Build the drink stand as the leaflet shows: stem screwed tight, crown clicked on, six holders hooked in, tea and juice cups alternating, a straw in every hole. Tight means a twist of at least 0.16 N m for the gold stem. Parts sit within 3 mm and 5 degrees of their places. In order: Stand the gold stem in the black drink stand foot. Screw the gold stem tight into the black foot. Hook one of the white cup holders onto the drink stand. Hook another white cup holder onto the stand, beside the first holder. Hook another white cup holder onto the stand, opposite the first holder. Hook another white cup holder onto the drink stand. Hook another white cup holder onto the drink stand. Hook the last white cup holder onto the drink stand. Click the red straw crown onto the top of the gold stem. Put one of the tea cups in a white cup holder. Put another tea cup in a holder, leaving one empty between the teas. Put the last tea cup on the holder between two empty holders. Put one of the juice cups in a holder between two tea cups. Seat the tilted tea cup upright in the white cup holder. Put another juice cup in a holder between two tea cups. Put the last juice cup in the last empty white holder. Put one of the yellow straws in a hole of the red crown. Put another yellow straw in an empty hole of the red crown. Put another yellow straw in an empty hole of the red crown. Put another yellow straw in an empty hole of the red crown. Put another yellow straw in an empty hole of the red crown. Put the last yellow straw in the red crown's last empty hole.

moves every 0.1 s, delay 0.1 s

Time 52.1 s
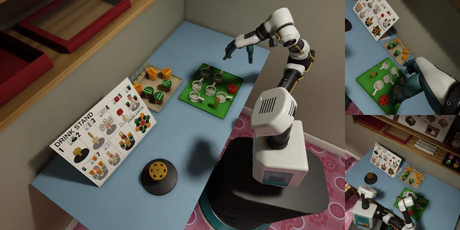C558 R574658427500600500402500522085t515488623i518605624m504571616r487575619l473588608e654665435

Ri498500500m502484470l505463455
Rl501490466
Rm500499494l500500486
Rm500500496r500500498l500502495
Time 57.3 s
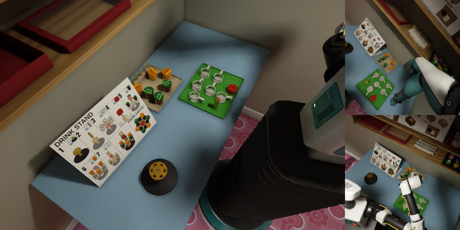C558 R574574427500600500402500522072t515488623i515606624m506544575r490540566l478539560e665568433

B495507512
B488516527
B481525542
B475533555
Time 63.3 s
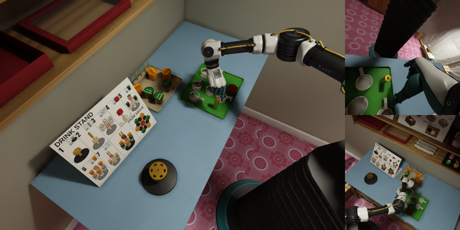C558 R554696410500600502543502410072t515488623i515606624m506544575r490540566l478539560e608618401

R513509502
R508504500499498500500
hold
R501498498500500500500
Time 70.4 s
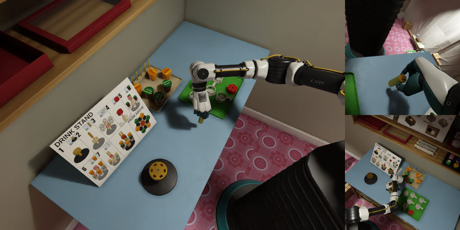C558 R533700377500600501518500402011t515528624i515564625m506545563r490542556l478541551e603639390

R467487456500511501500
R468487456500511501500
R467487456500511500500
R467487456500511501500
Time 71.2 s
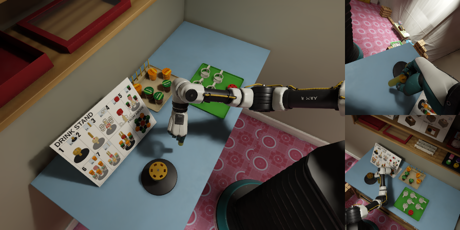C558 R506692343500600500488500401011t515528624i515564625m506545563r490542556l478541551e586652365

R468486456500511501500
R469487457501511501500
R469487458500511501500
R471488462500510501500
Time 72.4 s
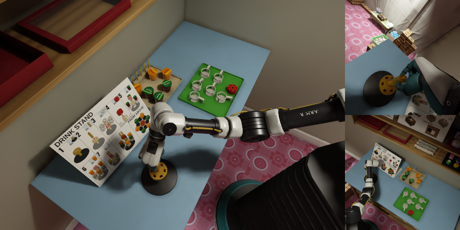C558 R483687313500600500462500408011t515528624i515564625m506545563r490542556l478541551e568649332

hold
hold
hold
R502498501
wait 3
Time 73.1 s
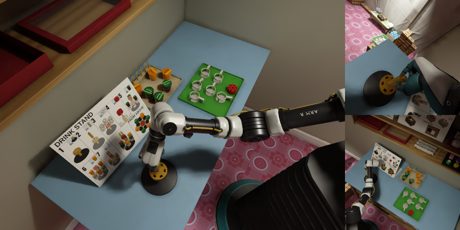C558 R483687313500600500462500408011t515528624i515564625m506545563r490542556l478541551e568649332

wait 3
R501499499499500500500
R501501500498501499500
R500503501498501499500
R500504500t500514496i502485495r500501499l500500499
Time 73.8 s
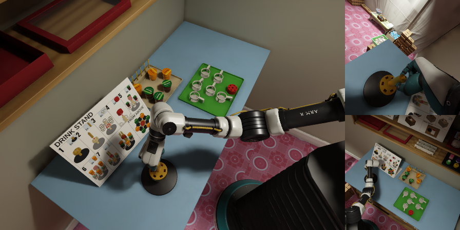C558 R483688313500600499462499408011t515528624i515564625m506545563r490542556l478541551e568649333

R501504499
R502503498
R502503499
R502502499
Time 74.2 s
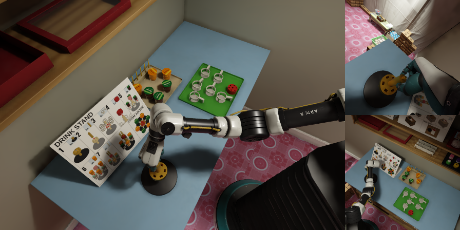C558 R482690313501600498461499408011t515528624i515563625m506545563r490543556l478541551e568648333

R502503500
R501502499
R501498499
hold
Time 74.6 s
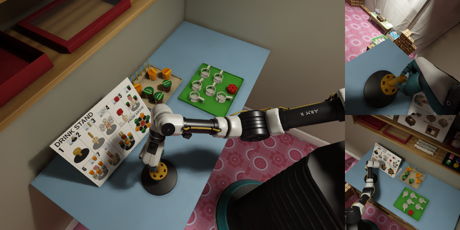C558 R483691314500600498461498408011t515528624i515563625m506545563r490543556l478541551e568648333

R501498499
hold
hold
hold
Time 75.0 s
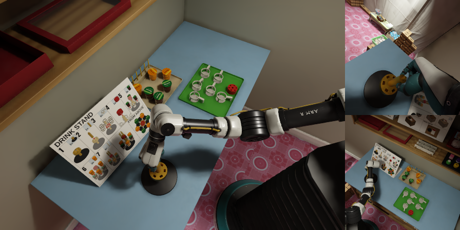C558 R483691313501600498461499408011t515527624i515563625m506545563r490543556l478541551e568648333

R501498499500519500500
R501498499500538499500
R502498499500551500500
R502498498500556500500
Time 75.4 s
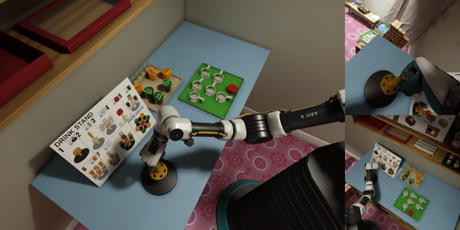C558 R482691314501600498434499425011t513527624i515562625m506545563r490543556l478541551e573654333

R502498498501559499500
R501498498501559499500t504515496i502487496
R501498498501558499500
R502498498501558500500
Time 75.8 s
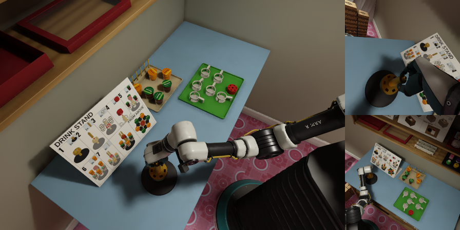C558 R482691314501600497400501494011t512527624i515563625m506545563r490543556l478541551e582664323

R501496498501543500500t506516496
R501494497501521500500
hold
R501494498
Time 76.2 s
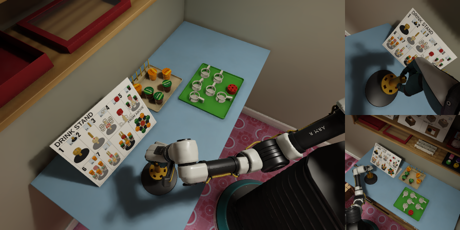C558 R483691314501600498409501541011t512528624i515563625m506545563r490543556l478541551e583662312

R501494497
hold
hold
R501495497500494500500t505513497i502487496
R501496498500487500500t502506499i501494499
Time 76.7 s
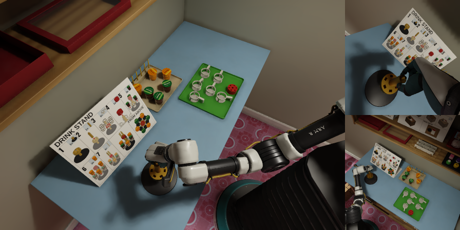C558 R483691314501600498409501541011t513528624i515564625m506545563r490543556l478541551e583662311

R501497498499483501500t500499500i500500499
R501497498499482501500t499497500i500502500
R501498499500482500500t499496500i500504500
R501499501500481500500t500491500i500509500m500500502r500499502l500499501
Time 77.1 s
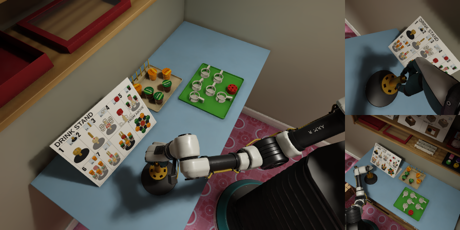C558 R483691313500600497402501522014t513527624i515566625m506545563r490543556l478541551e584664315

R501500501500470500500t501493500m500500506r500498507l501498505
R501500501499458501500t502496500i500505500r500499505l501499504
R501498500499451501500m500500506r500499503l501499506
R502498500499450501500m500499505r500500502
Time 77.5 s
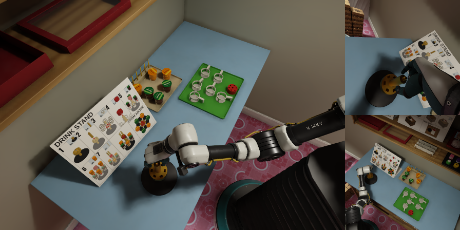C558 R483691314501600498402501482025t514519624i515574625m506545568r490541561l478540554e583664323

R502498499499449501500m500499505l500499504
R502498499498451502500r500500502l500500502
R502498500494466505500r500500502
R503499502490481507500r500500502
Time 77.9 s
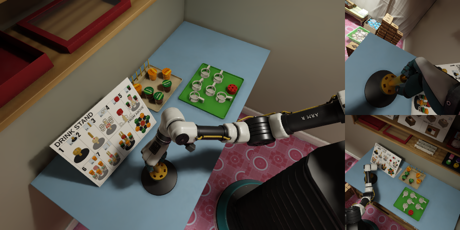C558 R483691314500600498435499424025t515519624i515575626m506544574r490541563l478539559e575656333

R504500503487491507500r500500502
R504499503486493508500
R503500503486493508500r500499501
R503502502486493508500
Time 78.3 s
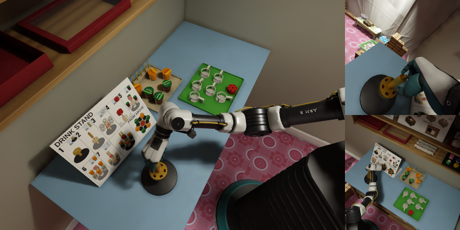C558 R483691314492598482452480414025t515519624i515575626m506544574r490541565l478539559e575655341

R503501502486493508500
R503501503487494507500
R500500508491496505500
R497499512
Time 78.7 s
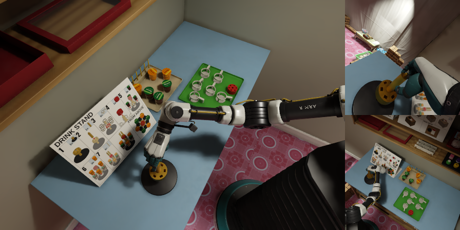C558 R483692315484592463464460416025t515519624i515575626m506544574r490540566l478539559e576653348

R498497513
R502498513
R504498512i500496500
R507498511i501494499
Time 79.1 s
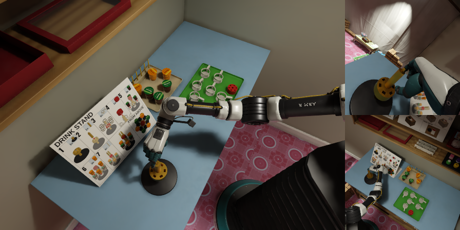C558 R482692319483590459466456417027t515519624i514579626m506544574r490540566l478539559e574650350

R509499509i501491499
R512499507i502490499
R515499503i503489499
R517499498i503490499
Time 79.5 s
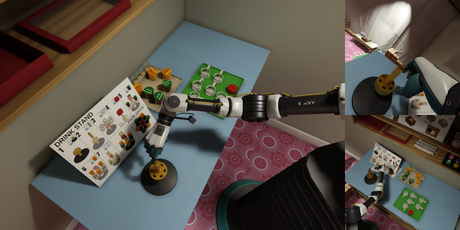C558 R483692323483590460465456417027t515519624i513578625m506544574r490540566l478539559e576651353

R517499492i503493499
R512499489i502498500
R507498490i500501501
R503499490i500503501
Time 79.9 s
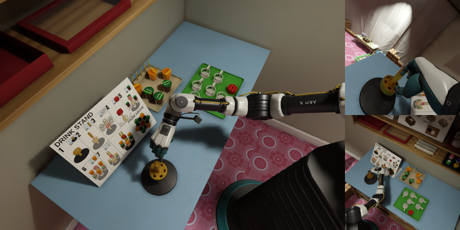C558 R489692322483590460466456417021t515519624i517568624m506544574r490540566l478539559e581654356

R500499490i499505501
R497499489i499507501
R494499490i498510502
R491498492i497511502
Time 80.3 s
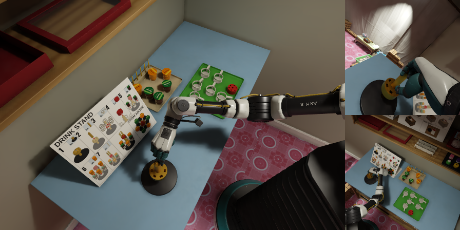C558 R489692319483590459466456417020t515519624i517566624m506544574r490540566l478539559e582655354

R488498496i497513502
R487498500i497512501
R488498504i497506500
R492499506i498500499
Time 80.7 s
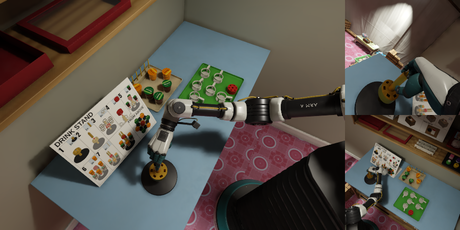C558 R485692317483590459466456417027t515519624i515580626m506544574r490540566l478539559e578653351

R496498508i499498499
R500497508i500496499
R503498509i501495500
R505498509i501493500
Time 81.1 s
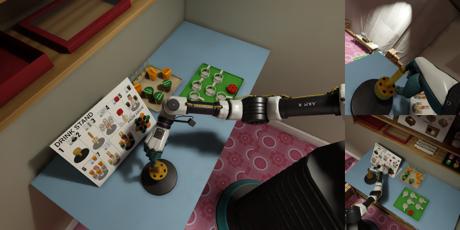C558 R482693320483590459466456417029t515519624i513582625m506544574r490540566l478539559e575651351

R507498509i502490500
R511498508i503488499
R515499504i503486499
R517499500i503486499
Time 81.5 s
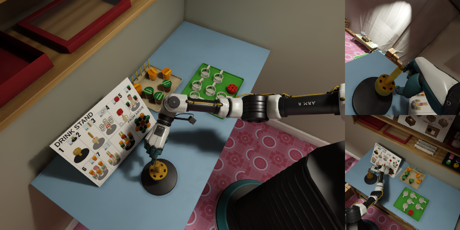C558 R483692323483590460465456417029t515519624i513582625m506544574r490540566l478539559e576651353

R517500494i503489499
R515500489
R507498488i501500500
R503499489i499506501
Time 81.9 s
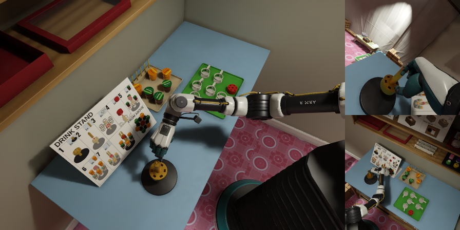C558 R489693322483590460465456417021t515519624i516567624m506544574r490540566l478539559e581654356

R500499490i498507501
R497498491i498510502
R494498491i498512502
R491498492i497513502
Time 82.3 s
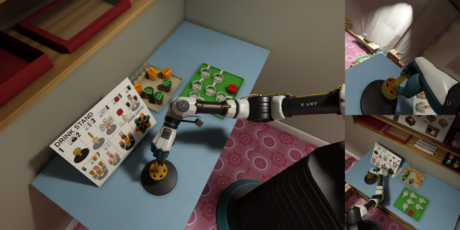C558 R489693319484590459466456417021t515519624i517566624m506544574r490540566l478539559e582655354

R487498495i496514501
R486498499i496512500
R488499504
R493499506i499500500
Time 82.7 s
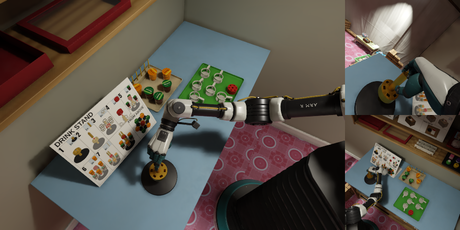C558 R485693317483590459466456417028t515519624i514581626m506544574r490540566l478539559e578653351

R497497507i501494500
R500497508i502493500
R502498509i502492500
R504498510i502491500
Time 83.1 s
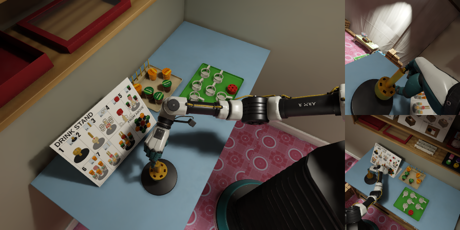C558 R483693319483590459466456417028t515519624i513582626m506544574r490540566l478539559e575651350

R508498510i502489499
R512499508i503487499
R515499504i503486499
R517499499i503487499
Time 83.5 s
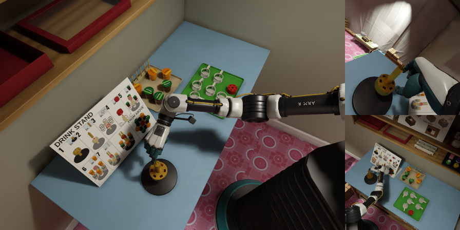C558 R483693323483590460465456417027t515519624i513579625m506544574r490540566l478539559e576651353

R517499493i503493499
R512498491
Ri500503501
R502499497i498507501
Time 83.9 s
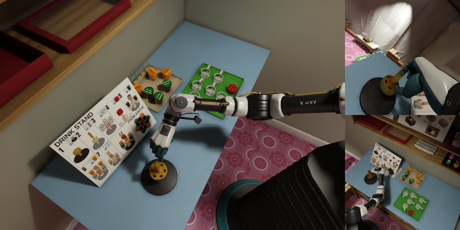C558 R489693322483590460466456417021t515519624i517566624m506544574r490540566l478539559e581654356

Ri498507501
Ri498509501
Ri498509501
R500498496i498510501
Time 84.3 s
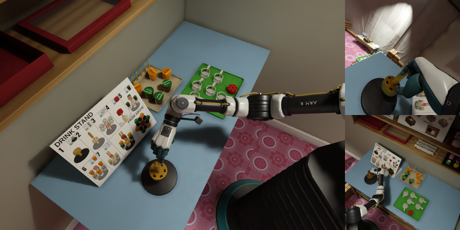C558 R489693322483590459466456417022t515519624i516569625m506544574r490540566l478539559e582655356

R500498493i498510501
R499498489i498511501
R498498487i498513501
R494498487i498514501
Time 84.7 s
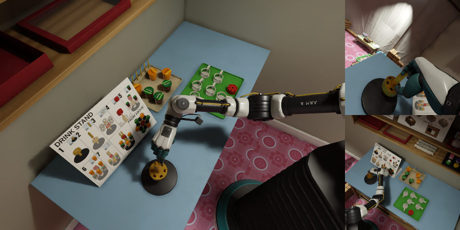C558 R490693321483590460466456417022t515519624i516568625m506544574r490540566l478539559e582655356

R490498489i497514501
R488497493500501500500i497513500
R488498498
R491499502i500496500
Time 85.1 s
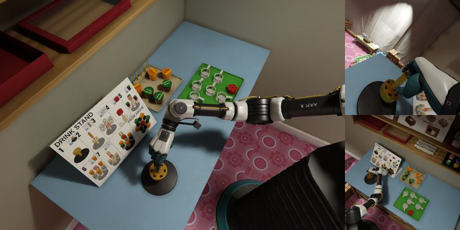C558 R487693317483590459466456417029t515519624i514583626m506544574r490540566l478539559e579655352

R494498504i501491500
R496497506i502491500
R498498508
R500499510i501492499
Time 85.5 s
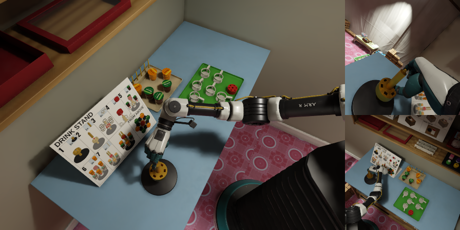C558 R483693318484590459466456417028t515519624i514580626m506544574r490540566l478539559e575652350

R503499511i501491499
R506498511i501489499
R510499510i502488499
R514499507i503487499
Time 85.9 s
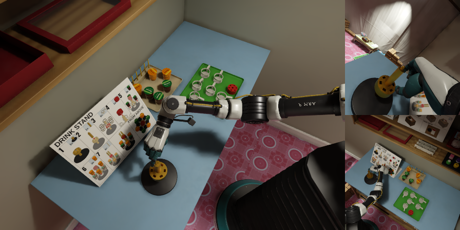C558 R482693321483590460465456417028t515519624i513581625m506544574r490540566l478539559e575650351

R517499502i503487499
R517499496i503491499
R514499491i502496500
R508498490i500504501
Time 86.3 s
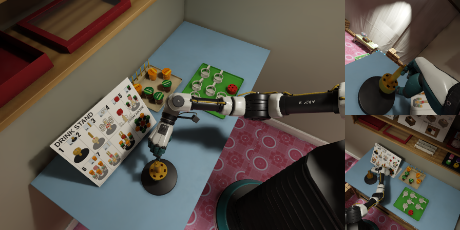C558 R487693324483590459465456417021t515519624i516567624m506544574r490540566l478539559e580653356

R505499490i498507501
R502499491i498508501
R499499489i498510501
R495499489i498512501
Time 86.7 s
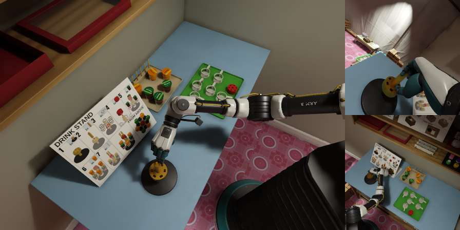C558 R489693320483590460465456417020t515519624i516566624m506544574r490540566l478539559e582655355

R492498490i498514501
R488498493i497514501
R486498497i497514501
R487498502
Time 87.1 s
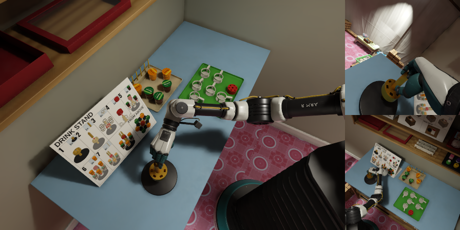C558 R488693317484590459466456417025t515519624i516575625m506544574r490540566l478539559e580655352

R492499504
R495497506i501495500
R498497508i501493500
R500498509i501492500
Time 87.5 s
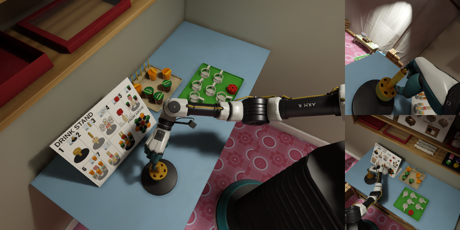C558 R483694318484590459465456417028t515519624i514582625m506544574r490540566l478539559e575651350

R503499510i501491500
R506499510i501490500
R510499509i502488499
R513499507i503486499
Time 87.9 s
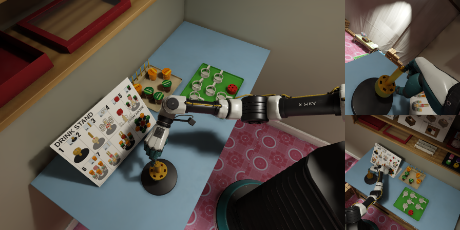C558 R482693321483590459465456417029t515519624i513582626m506544574r490540566l478539559e575650351

R517499503i503485499
R518500497i503488499
R516500491i503493499
R509498489i500502500
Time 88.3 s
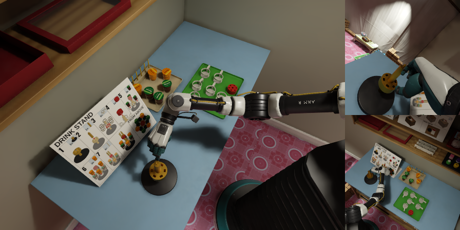C558 R487694324483590459465456417022t515519624i516568625m506544574r490540566l478539559e580653356

R505499489i499506501
R502499490i498508501
R498498490i498509501
R495498490i498511502
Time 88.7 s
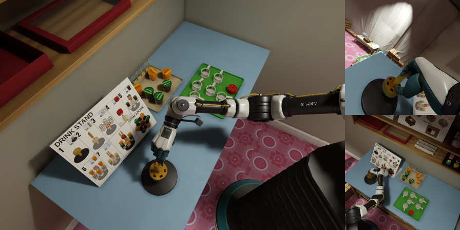C558 R489694320484590460465456417021t515519624i516566624m506544574r490540566l478539559e582655355

R492498491i498513502
R489497494i497513501
R487497497i497512500
R487498502
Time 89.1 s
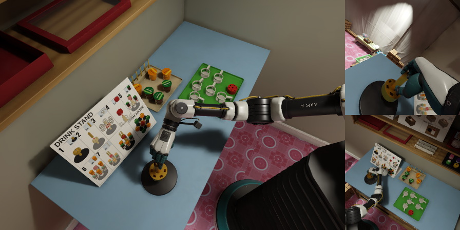C558 R488694317484590459466456417026t515519624i516576626m506544574r490540566l478539559e580655352

R490499504i499500500
R493498506i501495500
R496497508i501493500
R499497510i501494500
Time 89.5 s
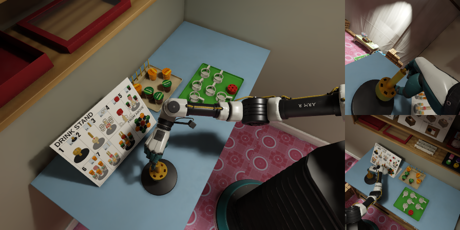C558 R482694318484590459465456417028t515519624i514580626m506544574r490540566l478539559e575651350

R501498512i501494500
R506499513i501493499
R510499514i502493499
R515498510i502495499
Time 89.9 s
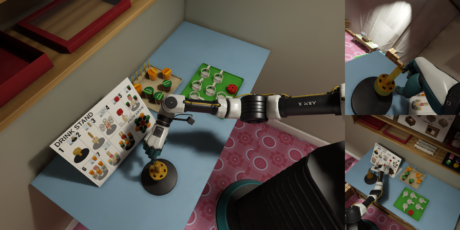C558 R482694323483590459465456417026t515519624i514576626m506544574r490540566l478539559e573649351

R518498505i501498500
R516498501i499502501
R509498500
R503498499
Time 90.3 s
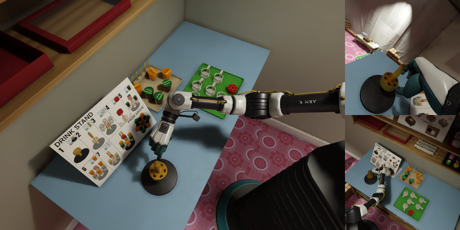C558 R488694326483590460465456417024t515519624i516572625m506544574r490540566l478539559e580652357

hold
hold
R499497493506497498500t500504500i500496500
R496495486512494497500t501505499i501494499
